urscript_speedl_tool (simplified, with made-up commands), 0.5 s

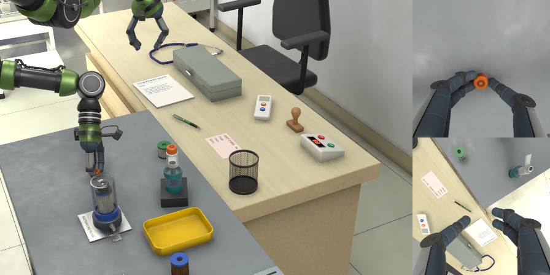R -183 706 1640, -7 100 0, -100 -7 3, 37, tips 0 -28 145, 12 27 147, -12 27 146. L -321 959 1358, 0 100 0, -3 0 -100, 19, tips 0 20 146, 12 -16 147, -12 -17 147. Camera 976, -1 53 85, 100 1 0

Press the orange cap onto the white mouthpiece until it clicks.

right: speedl(in_tool([0.000, 0.000, 0.000, 0.00, 0.00, 0.00]), a=5)
right: rq_move(179)
right: set_thumb([0.000, 0.000, 0.000])
right: set_index([0.000, 0.000, 0.000])
right: set_middle([0.000, 0.000, 0.000])
left: speedl(in_tool([0.000, 0.000, 0.000, 0.00, 0.00, 0.00]), a=5)
left: rq_move(255)
left: set_thumb([0.000, -0.069, -0.041])
left: set_index([0.000, 0.048, -0.029])
left: set_middle([0.000, 0.061, -0.029])
